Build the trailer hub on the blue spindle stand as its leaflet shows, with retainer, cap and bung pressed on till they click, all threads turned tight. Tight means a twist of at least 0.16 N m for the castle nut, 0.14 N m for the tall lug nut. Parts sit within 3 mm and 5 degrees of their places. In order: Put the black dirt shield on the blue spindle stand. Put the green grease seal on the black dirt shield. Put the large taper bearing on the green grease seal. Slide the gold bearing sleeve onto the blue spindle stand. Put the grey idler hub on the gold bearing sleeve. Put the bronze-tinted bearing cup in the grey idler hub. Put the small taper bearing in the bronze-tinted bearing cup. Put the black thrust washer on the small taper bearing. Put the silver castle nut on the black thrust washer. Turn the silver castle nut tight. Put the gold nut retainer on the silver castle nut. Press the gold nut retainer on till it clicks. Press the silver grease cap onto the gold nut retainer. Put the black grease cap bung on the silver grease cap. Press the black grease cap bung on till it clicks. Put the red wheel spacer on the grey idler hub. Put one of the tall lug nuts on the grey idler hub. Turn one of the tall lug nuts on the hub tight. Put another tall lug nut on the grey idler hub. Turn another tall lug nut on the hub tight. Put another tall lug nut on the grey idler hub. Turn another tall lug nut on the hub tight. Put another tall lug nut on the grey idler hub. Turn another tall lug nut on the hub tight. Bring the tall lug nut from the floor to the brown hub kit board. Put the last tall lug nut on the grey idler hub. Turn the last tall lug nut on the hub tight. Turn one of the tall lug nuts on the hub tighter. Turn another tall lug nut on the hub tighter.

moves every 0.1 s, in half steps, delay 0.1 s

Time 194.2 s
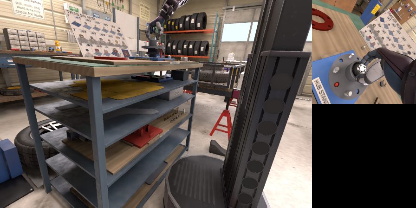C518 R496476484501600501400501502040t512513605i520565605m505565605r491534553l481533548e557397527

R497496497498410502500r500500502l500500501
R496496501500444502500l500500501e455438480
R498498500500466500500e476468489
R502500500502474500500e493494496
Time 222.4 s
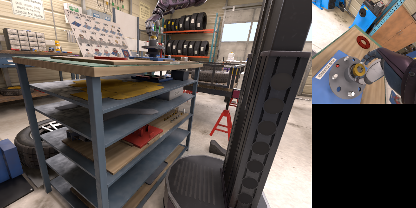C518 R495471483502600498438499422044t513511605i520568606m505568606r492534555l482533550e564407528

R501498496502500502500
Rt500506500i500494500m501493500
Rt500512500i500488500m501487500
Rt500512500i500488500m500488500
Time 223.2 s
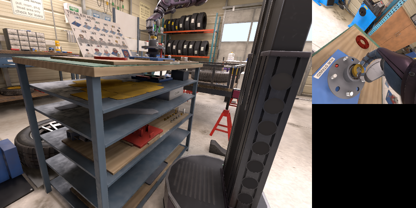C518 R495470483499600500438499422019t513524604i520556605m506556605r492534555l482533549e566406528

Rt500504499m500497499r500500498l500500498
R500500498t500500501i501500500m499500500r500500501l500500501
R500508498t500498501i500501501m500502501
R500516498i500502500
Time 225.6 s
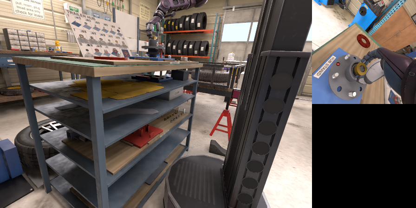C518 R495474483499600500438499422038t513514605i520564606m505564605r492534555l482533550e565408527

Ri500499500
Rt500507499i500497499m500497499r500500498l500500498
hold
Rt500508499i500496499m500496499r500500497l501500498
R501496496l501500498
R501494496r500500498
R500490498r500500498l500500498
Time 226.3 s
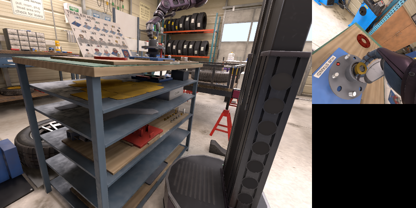C518 R495474483500600500438499422032t512516605i520561605m505561605r492534552l482533548e565408527

R500488498t501508499r500500498l500500498
hold
R501494496t501506499m500497499r500501499l500501499
Rt501505499i499497500m500498499
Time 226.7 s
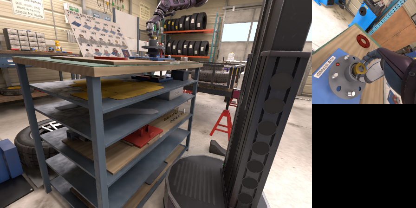C518 R495473483499600500438499422032t513517605i520561605m505561605r492534550l482533546e565407528

Rt501504499i499498500
Rm500499500r500501501l500500501
Rt500502500i500499500
Rt500501500i501500500m500500501r500499500l500500499
Rt500498500i500502500m500502500r500499499l500500499
Rt500496500i500504500m500504500
Rt500495500i500505500m500506500r500500501l500500501
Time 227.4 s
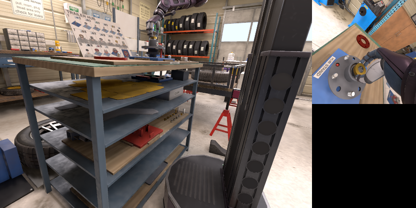C518 R495473483499600500438499422035t512514604i520563605m505562605r492534550l482534545e565407528

Ri500504500l501499503
Rt500498500r500500502
Rl500499503
R504484501t500493500i500508500m500507500r500500502
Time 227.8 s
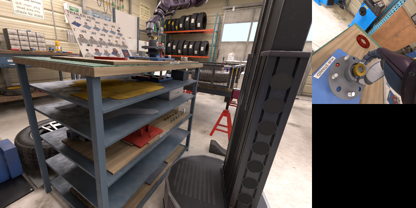C518 R495473483499600500438499422044t512510605i520567605m505567606r492534552l482533547e565407528

R511458506
R530454523500498500500r500500502l500500501
R558480545
R581512562500496500500r500500502
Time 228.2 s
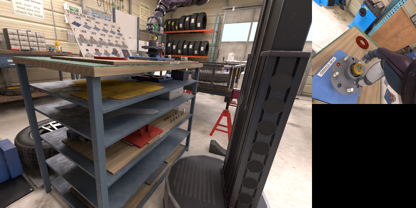C518 R499467486499600500438499421057t512504605i520575605m505574606r492534554l482533549e569405529

R591530571500496500500
R591534571500494500500
R587534570
R587534570500496498500
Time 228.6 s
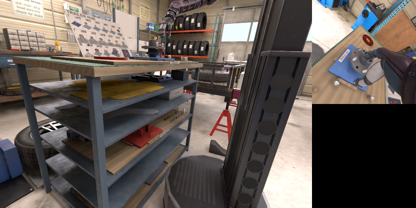C518 R516472499499600499441499420058t512504605i520575605m505574606r492534555l482533550e585402530

R589536570500496498500
R589536570500494498500
R587536570500494500500
R587534570500494500500
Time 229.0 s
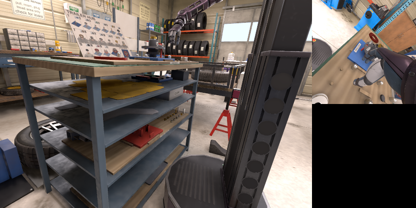C518 R532479513499600499443499418058t512504605i520575605m505574606r492534555l482533550e597399529

R589536572
R579538562502496498500
R558546545502496498500
R533538526
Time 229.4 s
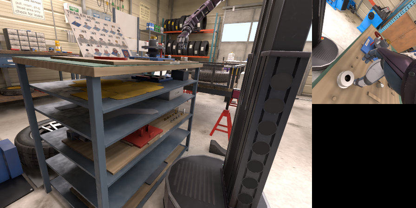C518 R550487527499600499445499416058t512504605i520575605m505574606r492534555l482533550e602397528

R514524511
hold
hold
hold
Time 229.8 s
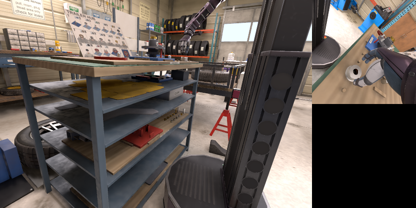C518 R551490528500600499446499416058t512504605i520575605m505574606r492534555l482533550e601398529

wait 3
R498498500
hold
hold
R498500498
hold
R498504498
R498522498
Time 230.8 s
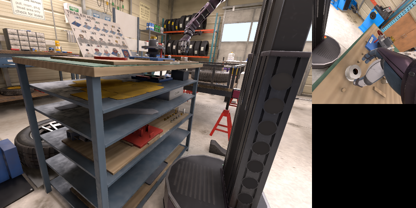C518 R551490528500600500446500416058t512504605i520575605m505574606r492534555l482533550e601398529

R497542495
R497554497
R497550497e469528501
R498534498e475518501
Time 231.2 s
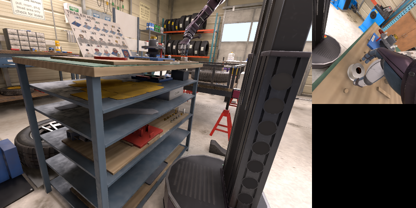C518 R551497528500600499446499416058t512504605i520575605m505574606r492534555l482533550e598402529

hold
hold
Rt500505500i500495500m500495500
hold
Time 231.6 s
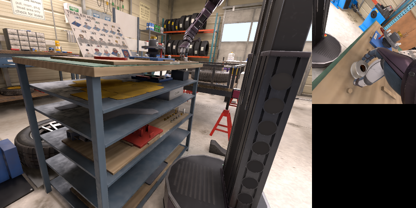C518 R551501528500600500446500416058t512504605i520575605m505574606r492534555l482533550e595404529

Rt500505500i500495500m500495500
Rt500504500i500495500m500495500
Rt500504500i500495500m500495500
Rt500504500i500495500m500494500
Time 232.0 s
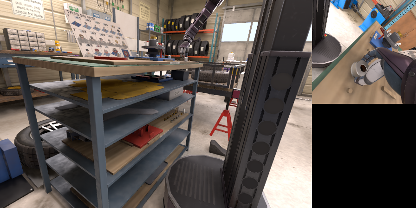C518 R551501528500600500446500416045t512509605i520568605m505567606r492534555l482533550e595404529

Rt500499500i500495500m500499500
Rt501506500i499498500m500497499
Rt501514498i499495499m500494498r500500498l501501498
Rt502521497i499493499m500492498
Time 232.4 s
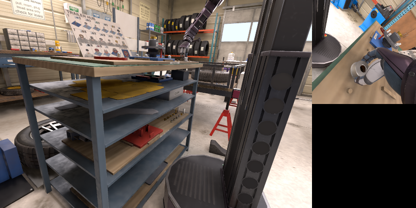C518 R551501528500600500446500416043t512509605i520565606m505565605r492534555l482533549e595404529

Rt501519497i499492499m500492498r500500497
Rt501520496i499490498m500490497l500500498
Rr500500498
Rr500500498l500500498
hold
Rt501519497r500500498l500500498
R495486495
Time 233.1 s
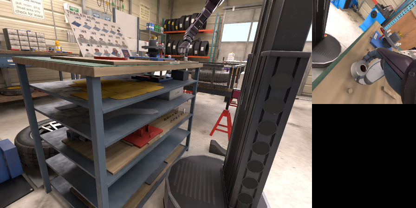C518 R551501528500600500446500416041t513511604i520565605m506564605r492534551l482534546e595404529

R485462486500498500500r499500498l500501498
R467442472
R447438454502496500500
R429442440500496500500t501520497i499491499r500501499l500501499
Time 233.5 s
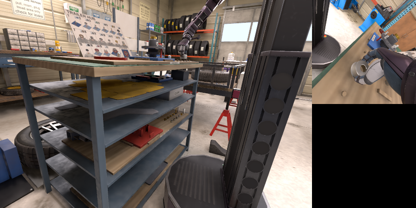C518 R548496526500600500446500416041t512511604i520565605m506564605r491534548l482534543e597401529

R422446434500496500500
R420448434500496500500
R420448434500496500500
R420446434498496500500r500501499
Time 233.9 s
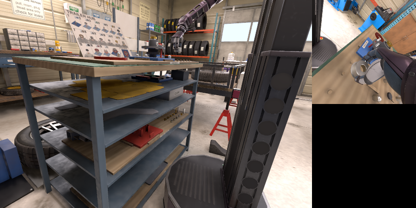C518 R535485515500600500449500414041t512511605i520565605m506564605r492535547l482535543e595400530

R423446432498496500500
R423448432500496502500
R423448432500496502500e442502502
R422448434500496500500e434500500
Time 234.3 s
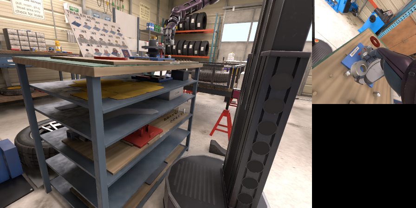C518 R520475503500600500451500413041t512511605i520565605m506564605r492535547l482535542e587401530

R422446434500496500500e427498497
R422450434500496500500e424496494
R421452432500496502500
R435476443500496500500
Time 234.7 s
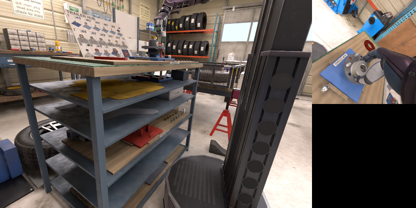C518 R505466491500600500454500411041t512511605i520565605m506564605r492535547l482535542e573401530

R457512462
R481532482
R495526493
hold
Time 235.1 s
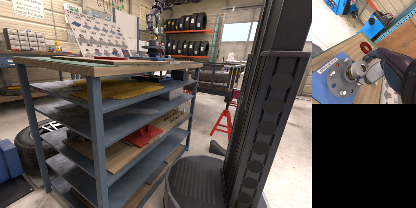C518 R495466483500600500455500411041t512511605i520565605m506564605r492535547l482535542e562403528

R503500497
hold
hold
hold
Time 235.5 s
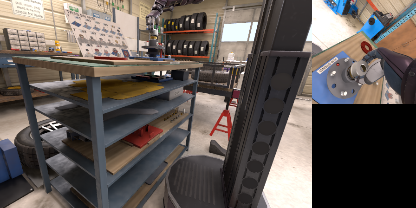C518 R495467483500600500455500411041t512511605i520565605m506564605r492535547l482535542e562403527

R503502497
R503510497
R503518497
R500522498
R500524498
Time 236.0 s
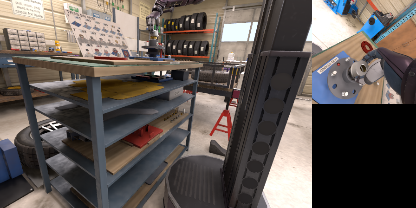C518 R496469483500600500455500411041t512511605i520565605m506564605r492535547l482535542e562404527

R500524498
R501522496
R500512498
R500504498
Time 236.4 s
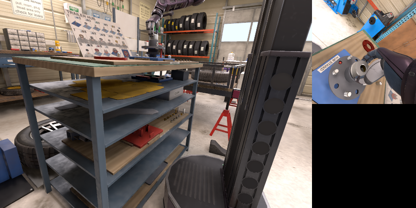C518 R496473483500600500455500411041t512511605i520565605m506564605r492535547l482535542e561406527

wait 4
R503500497
hold
hold
R503508497
R503516497
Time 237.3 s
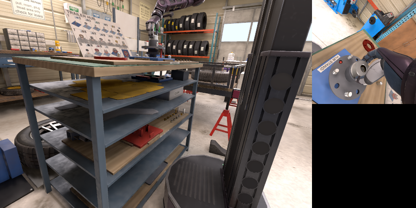C518 R496474483500600500455500411041t512511604i520565605m506564605r492535547l482535542e561407527

R503522497
R503528497i500491499m499491499r500501500
R502524498
hold
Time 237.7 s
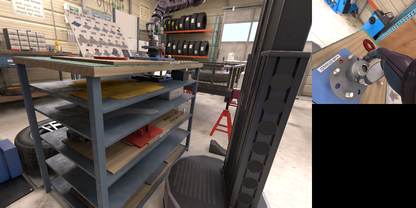C518 R496476483499600500455499411041t511510604i520564605m505564604r492536547l482535542e561408526

R502510500
R502500500
hold
R500500498m500490498
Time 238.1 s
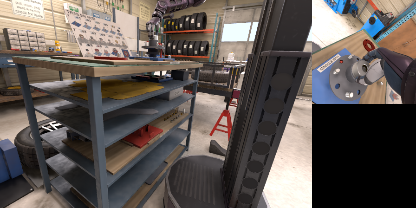C518 R496475483499600500455499411040t511511604i521564605m505564605r492536547l482535542e561408527

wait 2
R502498498t502518497i498492498
R502496498t502515498i498493499m500492498
R500492498t502513498i499494499m500493498
R500490498t502512498i499494499
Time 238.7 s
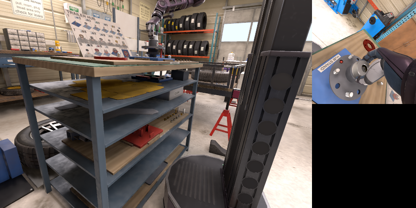C518 R496475483500600500455500411041t511511605i520564605m505565605r492536547l482535542e562407527

Rt501511499i499494499m501494499
Rt501510499i499495499
hold
Rt500509499
hold
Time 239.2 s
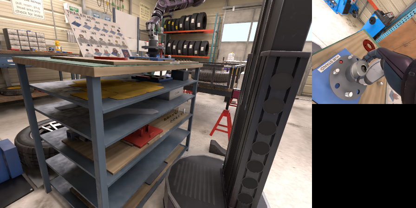C518 R496474483500600500455500411042t512511604i520565605m506565606r492536547l482535542e562407527

Rt500504500i500498500m500497499
Rt500501500i500500501m499500500
Rt500498500i500502500m500502500
Rt500496500i500504500m500504500
Rt500493500i500508500m501509500r500500501l500500501
Rt501496500i500507500m500507500r500497503l501498503
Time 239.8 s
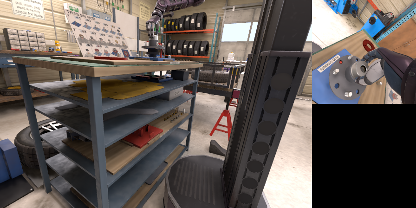C518 R496474483500600500455500411046t512508605i520567606m505567606r492536547l482535542e562407527

Rr500499504l500499503
Rr500499503l500498505
R503484497t500501500r500501504l500500503
R503454497m500499500r500499504l500500502e505476505
